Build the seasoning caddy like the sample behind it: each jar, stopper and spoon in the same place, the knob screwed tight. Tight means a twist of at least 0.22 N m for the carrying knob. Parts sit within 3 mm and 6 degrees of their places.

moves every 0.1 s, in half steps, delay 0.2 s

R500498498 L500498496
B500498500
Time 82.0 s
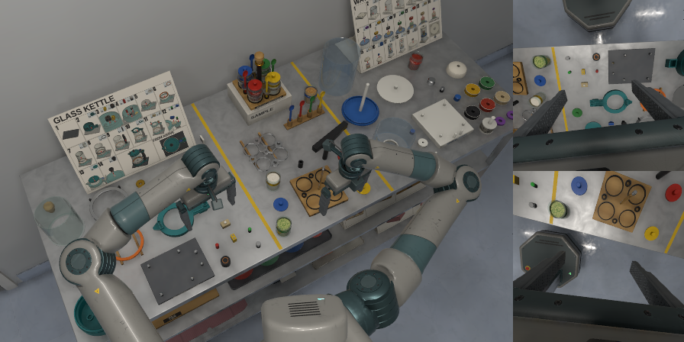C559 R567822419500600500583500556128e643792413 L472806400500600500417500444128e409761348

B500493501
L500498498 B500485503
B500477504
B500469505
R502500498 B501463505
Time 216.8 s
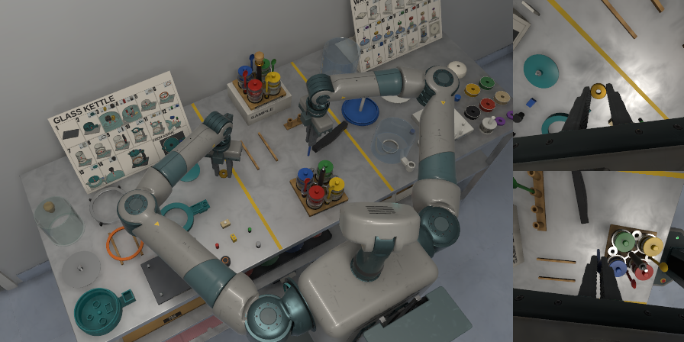C559 R552836472500600501543501410007e636770481 L477852459501600500599499484031e430782389

hold
R502502494
hold
hold
hold
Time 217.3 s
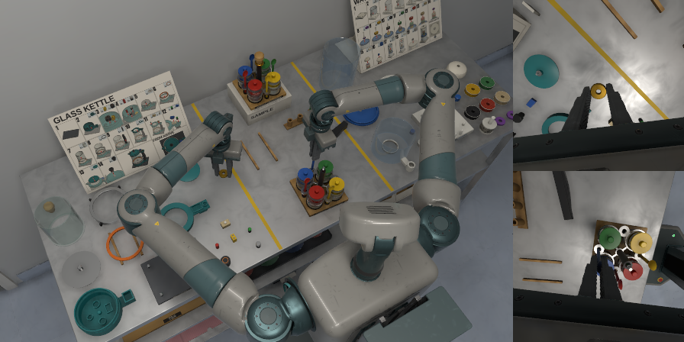C559 R553839468500600500542500409007e637771481 L477852459501600500599499484031e430782389

hold
R500500496
R500502496
R500506496
R500510498
R500512498
R500512498
R500512498
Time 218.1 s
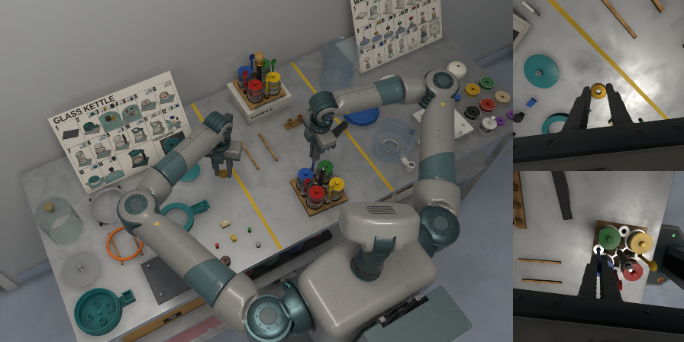C559 R553841468500600500542500409007e637772481 L477852459501600500599499484031e430782389

R500510498
R500512498
R500512498
R502512498
R502512498
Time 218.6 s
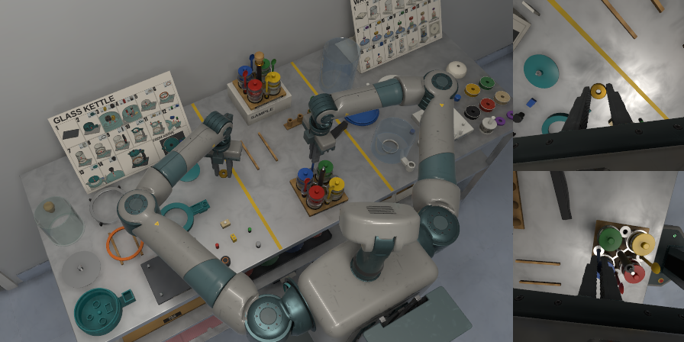C559 R553843468500600500542500409007e636774481 L477852459501600500599499484031e430782389

R500510498
R500512496
R500512496
R500512496
R500512498
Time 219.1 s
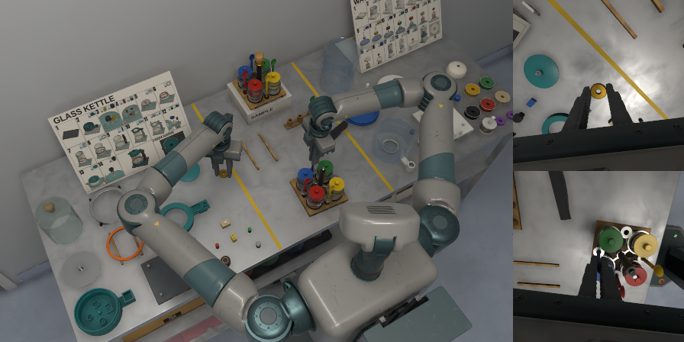C559 R553846468500600500542500409007e637776481 L477852459501600500599499484031e430782389

R500512498
R500512498
R500510498
R500510498
R500510498
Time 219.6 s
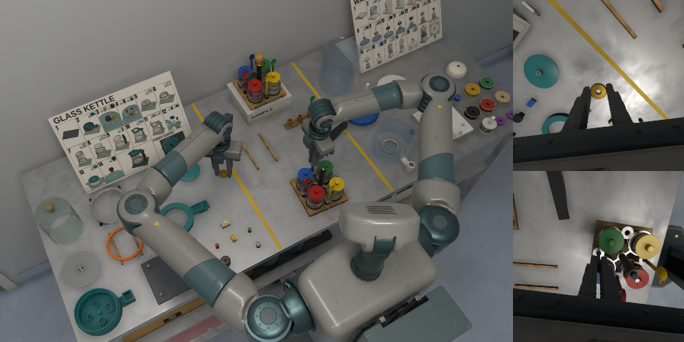C559 R553849468500600500542500409007e636777481 L477852460501600500599499484031e430782389

R500510498
hold
hold
hold
R500498498
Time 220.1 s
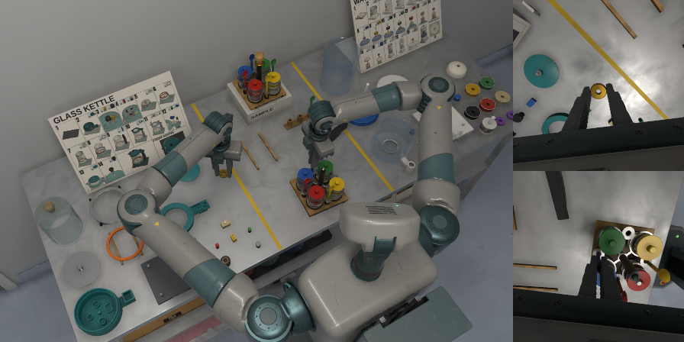C559 R553850468500600500542500409007e636778482 L477851459501600500599499484031e430782389

hold
hold
hold
hold
hold
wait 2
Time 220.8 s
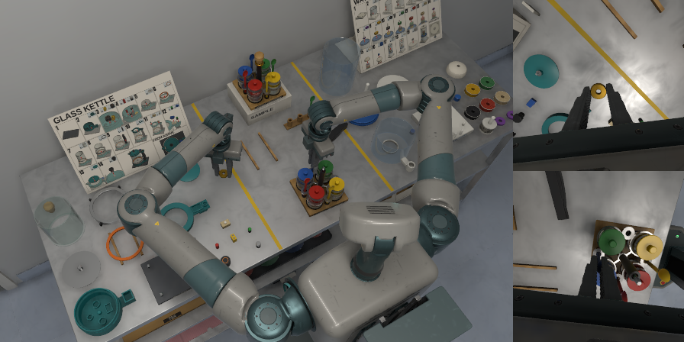C559 R553850468500600500542500409007e636778481 L477852459501600500599499484031e430782389

R500498498500500500519
hold
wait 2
R500494498 L502494496
R500480498 L504476496
R500460498 L508454494
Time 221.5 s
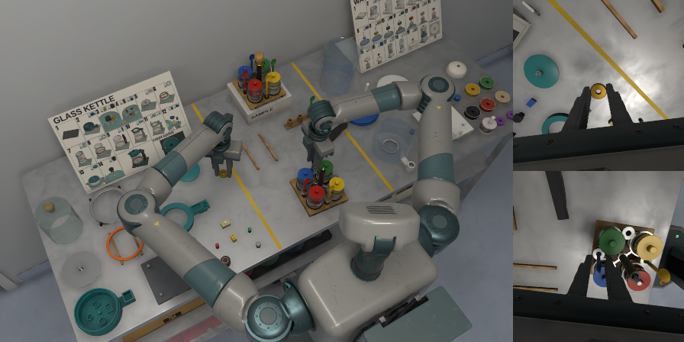C559 R553850468500600500542500409026e636778481 L477852459501600500599499484031e430782389

R502438498 L520424491
R502422502 L538406485
R504408516 L561400480
R505404540500498500503 L581406476
R508422578 L601424473
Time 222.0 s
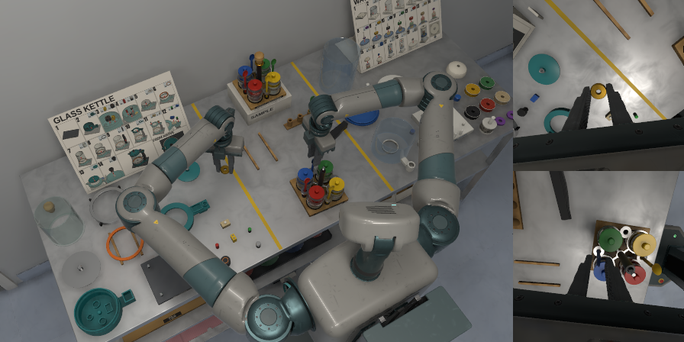C559 R553840468500600500542500409026e637772481 L481840458501600500599500484031e431775390

R509448610500496500495e510482496 L615444473
R510480632500496500500e502500500 L625466476
R506502642e494508502 L631486480
R502520642502496500500e480520507 L634500486
R500528642502496500500e466520509 L634508492
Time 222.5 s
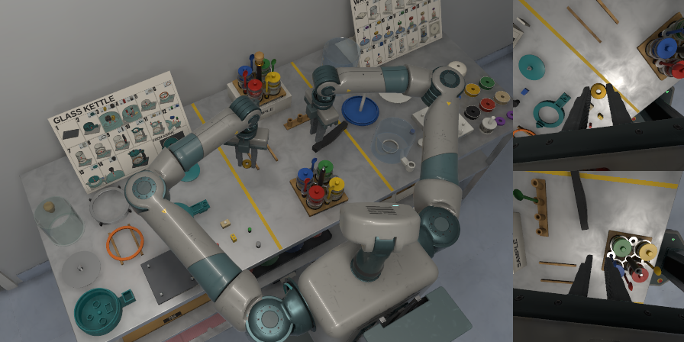C559 R554828487500600499544499410024e639769480 L503827453500600500599500484031e441767398

R500532642 L634512496
R502532642504496500500 L634512500
R504530638504496500500 L634512504
R506524632504496500500 L632510506
R505518612 L628510506
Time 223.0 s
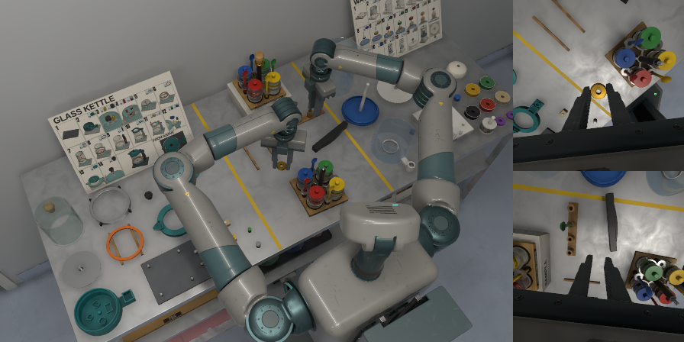C559 R555834516500600498546499411024e631773482 L530829453500600499599500484031e459767411

R504512584504498500500 L622508506
R503506550504498500500 L602506505
L580502504
L548500501
hold
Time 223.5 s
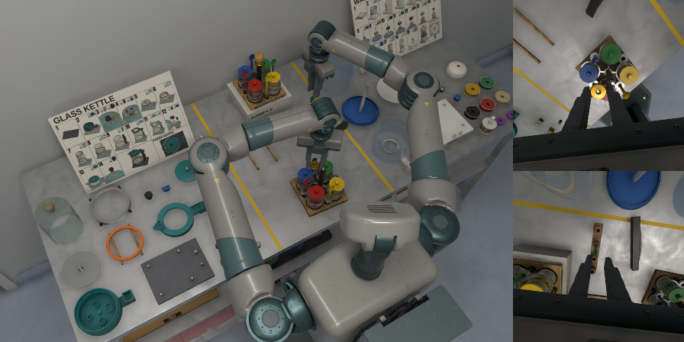C559 R556837536500600499548499412024e623774483 L557831455500600499599500484031e479767420

hold
hold
hold
hold
L498500496
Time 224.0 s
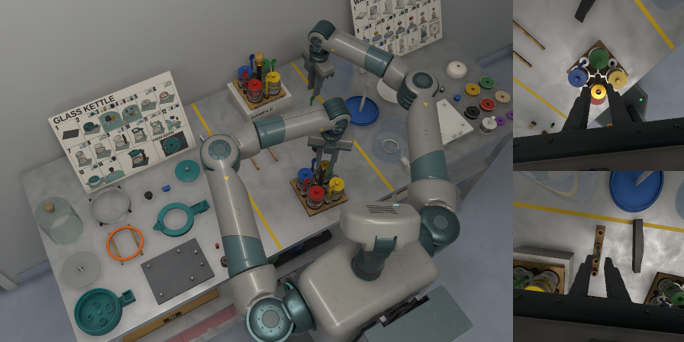C559 R556838536500600500548500412024e623774483 L559831455501600500599499484031e482767421

L496502496
L496506496
L496508496
L498510496
L500510496
L500512498
